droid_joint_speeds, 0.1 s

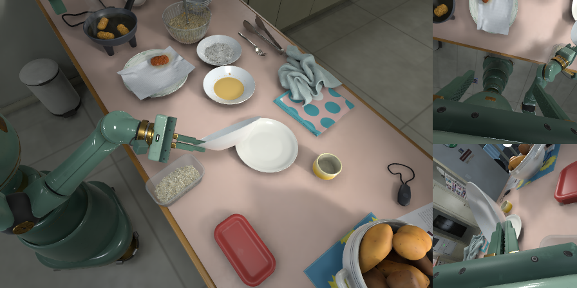R joints 10 2 -5 103 -39 -67 111, 538 -358 156, 73 -65 -21, -63 -51 -58, 4. L joints 125 6 -95 80 -96 115 -144, 411 -24 423, 0 0 -100, 0 -100 0, 110. Torso joints 434. Camera 385 -633 697, 30 41 -86, 82 -58 1

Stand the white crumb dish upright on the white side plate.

[0.38, -0.18, 0.26, -0.40, 0.32, 0.04, 0.15, 1.00, 0.00, 0.00, 0.00, 0.00, 0.00, 0.00, 0.00, 0.00, -0.001]
